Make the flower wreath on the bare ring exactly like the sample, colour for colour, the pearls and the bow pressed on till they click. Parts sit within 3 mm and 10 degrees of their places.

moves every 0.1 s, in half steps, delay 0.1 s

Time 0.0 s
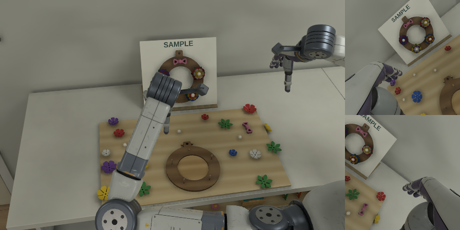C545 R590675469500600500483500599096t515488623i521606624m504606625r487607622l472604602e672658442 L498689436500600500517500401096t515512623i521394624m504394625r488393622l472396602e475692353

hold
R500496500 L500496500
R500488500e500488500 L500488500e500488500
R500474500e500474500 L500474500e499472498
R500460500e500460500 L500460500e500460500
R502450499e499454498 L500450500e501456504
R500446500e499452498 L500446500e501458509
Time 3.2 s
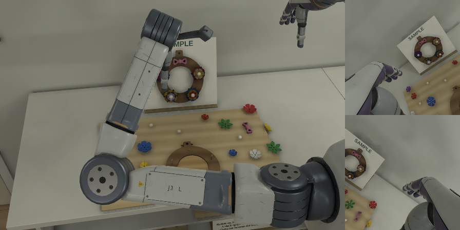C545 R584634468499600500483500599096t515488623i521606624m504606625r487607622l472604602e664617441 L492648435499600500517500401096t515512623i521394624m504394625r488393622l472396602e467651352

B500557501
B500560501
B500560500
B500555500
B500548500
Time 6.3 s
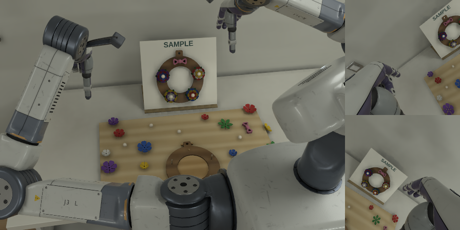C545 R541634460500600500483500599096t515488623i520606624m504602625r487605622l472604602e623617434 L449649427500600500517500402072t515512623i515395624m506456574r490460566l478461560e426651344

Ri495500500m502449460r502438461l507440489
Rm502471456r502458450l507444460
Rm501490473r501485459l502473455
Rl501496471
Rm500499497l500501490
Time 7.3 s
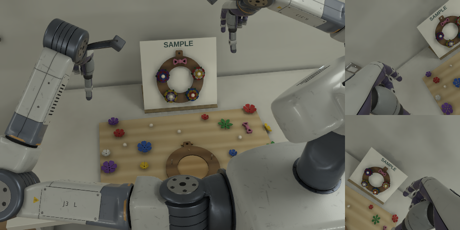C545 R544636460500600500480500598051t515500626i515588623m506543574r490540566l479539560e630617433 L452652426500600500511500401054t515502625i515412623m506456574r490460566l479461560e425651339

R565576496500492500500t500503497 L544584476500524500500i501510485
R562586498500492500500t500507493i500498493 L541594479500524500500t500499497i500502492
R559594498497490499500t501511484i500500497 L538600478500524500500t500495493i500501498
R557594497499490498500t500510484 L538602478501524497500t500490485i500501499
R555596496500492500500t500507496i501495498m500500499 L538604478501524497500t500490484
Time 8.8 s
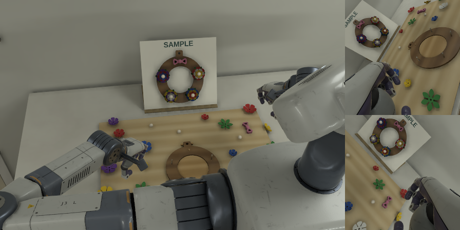C545 R585706457500600500459500591028t516517607i516577608m506544575r490540566l479539559e679658415 L479726410500600500450500413028t516483607i516423607m506456574r490460566l479461560e426651325

R547602497500492500500 L516568491500520500500
R544598496500490500500 L510542493500514500500
R541596496500490500500
R532584497500492500500 L500504500
R525568497500494500500
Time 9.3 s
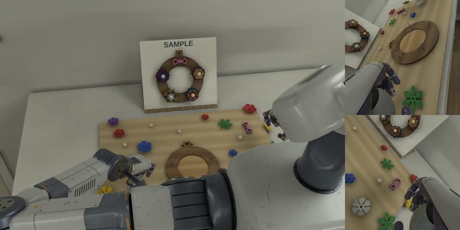C545 R596731456501600500451500587028t516517607i516577608m506544575r490540566l479539559e685665407 L482739409500600500439500420028t516483607i516423607m506456574r490460566l479461560e426657328

R512540499
R506516501501498502500
hold
R500500500500500500500
hold
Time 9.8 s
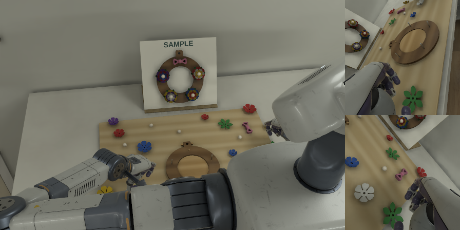C545 R599739456500600500449500586028t516517607i516577608m506544575r490540566l479539559e686666405 L482739409500600500440500420028t516483607i516423607m506456574r490460566l479461560e426657328

hold
L501512502
L499526503
L500538500
R500500500 L500542500
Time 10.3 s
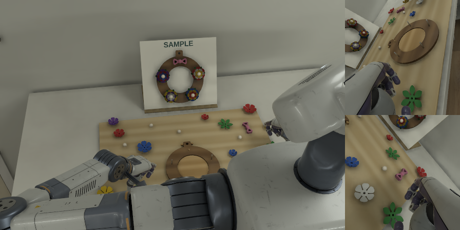C545 R599739456500600500449500586028t516517607i516577608m506544575r490540566l479539559e686667405 L482742409500600500440500420029t516483607i516423607m506456574r490460566l479461560e426660329

L500536500
L500530500
L500522500
L500514500
hold
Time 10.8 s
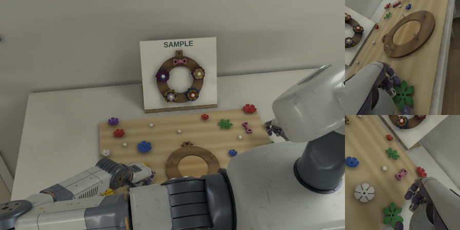C545 R599739456500600500449500586028t516517607i516577608m506544575r490540566l479539559e686666405 L482750409500600500440500420029t516483607i516423607m506456574r490460566l479461560e427664330

hold
Lt501494500i500505501
hold
Li501505500
Li500505500
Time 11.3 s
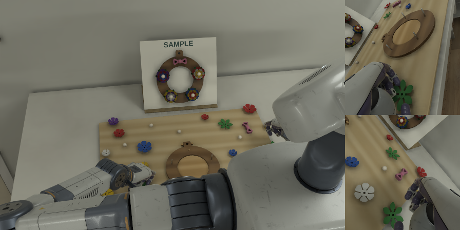C545 R599739456500600500449500586028t516517607i516577608m506544575r490540566l479539559e686667405 L482750409500600500440500420021t517478607i516427608m506456574r490460566l479461560e427664330

Lt499503500i500501500
Lt499502500i500501500m500500498r500500499l500500499
Lt500500499m500500497r500499498l500500498
Li500502500m500500497
Lm500500498r500500498l501499498
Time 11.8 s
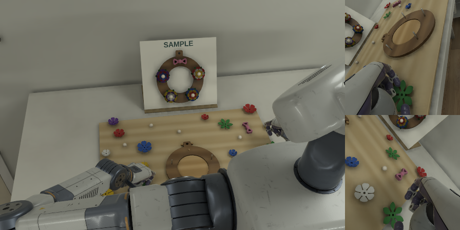C545 R599739456500600500449500586028t516517607i516577608m506544575r490540566l479539559e686667405 L482750409500600500440500420022t516479606i517428607m506456572r490459564l478461558e427664330

hold
Lt500499500i500502500
hold
R503510501 L500484500500502500500
R506524501 L502460499500504500500
R506536501 L521436505501508502500
R503540501 L546428510500512500500
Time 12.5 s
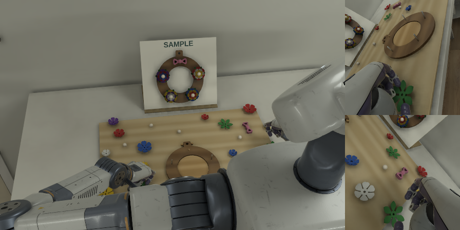C545 R599742456500600500449500586028t516517607i516577608m506544575r490540566l479539559e685668405 L482745409500600500438500421021t516479606i517429608m506456571r490460563l479460557e427660329

R500538500 L575440516500516500500
R500532500e492508506 L596460519500516500500e508550550
R500522500 L608482522500516500500
R499514503 L608498522500516500500
L592514517500514500500
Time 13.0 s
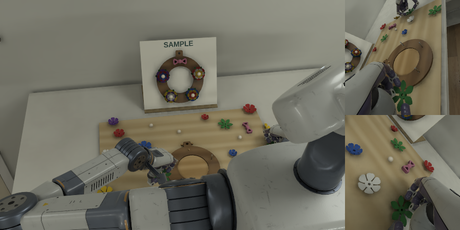C545 R600750456500600500449500586028t516517607i516577608m506544575r490540566l479539559e684670406 L504734413500600500428500430021t516479606i517429608m506456571r490460563l479460557e430674342

L568524514500512500500
L536520507500508500500
L514510503
hold
hold
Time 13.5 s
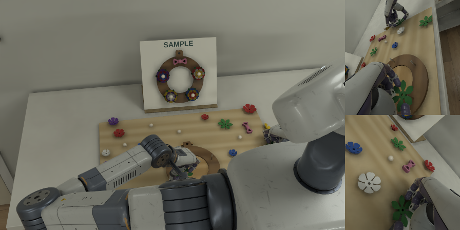C545 R600750457500600500449500586028t516517607i516577607m506544575r490540566l479539559e684671406 L516738416500600500423500436021t516479606i517429608m506456571r490460563l479460557e434682348

hold
Ri500501500 L503506501
L503512501
L503514501
Ri499501501 L500514500
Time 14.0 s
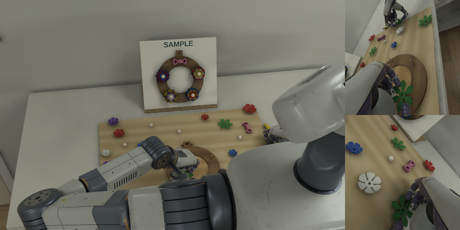C545 R600750456500600500449500586029t516517607i516577607m506544575r490540566l479539559e684671406 L516740415500600500423500436021t516479606i517429608m506456571r490460563l479460557e435683348

L500514500
L500516500
R500502500 L500516500
L500516500
L498516501
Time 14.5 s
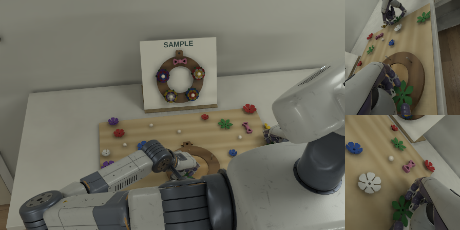C545 R599750456500600500449500586029t516517607i516577608m506544575r490540566l479539559e684671406 L516744415500600500423500436021t516479606i517429608m506456571r490460563l479460557e435684348

L498518501
L501518502
L501516502
hold
Ri500501500 L500504500
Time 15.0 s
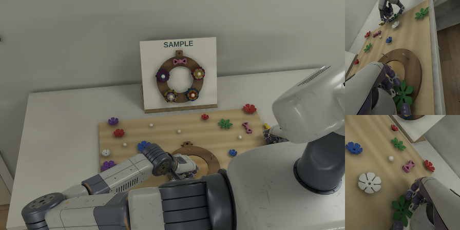C545 R599750456500600500449500586029t516517607i516577608m506544575r490540566l479539559e684671406 L516748416500600500423500436021t516479606i517429608m506456571r490460563l479460557e436686348

hold
hold
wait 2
Li500501500
Lt500502500i500498500
Lt499504500i499496500
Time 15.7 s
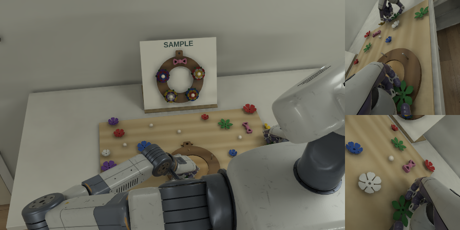C545 R600750456500600500449500586029t516517607i516577607m506544575r490540566l479539559e684671406 L516748415500600500423500436021t516479606i517429608m506456571r490460563l479460557e436686348

Lt499504500
Lt500502500i500497500m500500501r500500501l500500501
Lm500500502r500500502
Lm500500503l500500502
L500488500r500500502
L500468500l500501501
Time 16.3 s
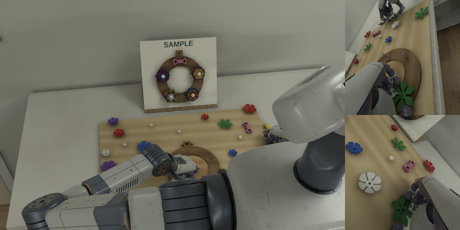C545 R599750456500600500449500586029t516517607i516577607m506544575r490540566l479539559e684671406 L516748415500600500423500436027t516483606i516424608m506456573r490460565l479460558e436686348

L489448498500492500500l500501501
L472434495500482500500
L447438490500474500500
L420452487500470500500
Ri499500501 L401468484499468498500
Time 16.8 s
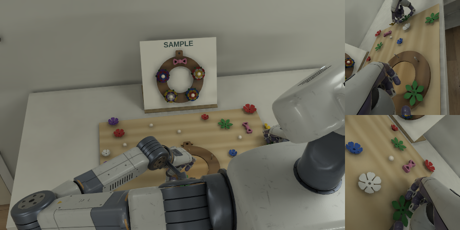C545 R600750456500600500449500586029t516517607i516577607m506544575r490540566l479539559e684671406 L509734414500600501433500426027t516483606i516424608m506456574r490460566l479461560e430674340

L394478481499468498500
L393484479500468500500
L394490481500468500500
L393492482500468500500
L393496482500468500500
